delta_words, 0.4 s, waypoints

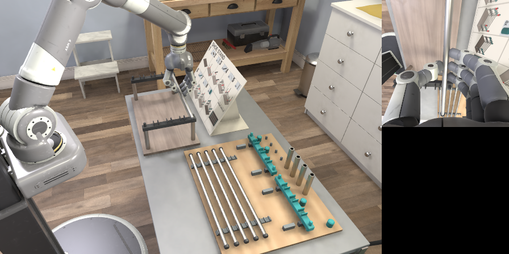R -57 691 1078, -1 100 0, 96 1 27, 6, tips 0 -15 174, 30 15 177, 0 15 177, -30 15 177. Base. Camera 900, -1 64 76, 100 1 0

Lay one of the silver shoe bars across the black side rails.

R left 37 down 21 away 54 tipaway 0 close 6t500519490i500489496m500489496r500489496 B500500500
